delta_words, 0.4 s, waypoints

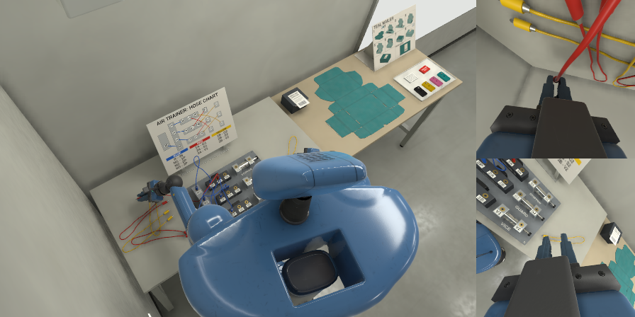R 316 1331 840, -47 74 48, 10 -50 86, 22. L -409 1505 714, -78 62 -3, 18 18 -97, 12. Base. Camera 1586, 3 85 53, 100 -4 0

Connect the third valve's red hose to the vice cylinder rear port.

R right 0 L right 14 up 80 away 11 tipaway 29 ccw 11 tipright 16 close 12
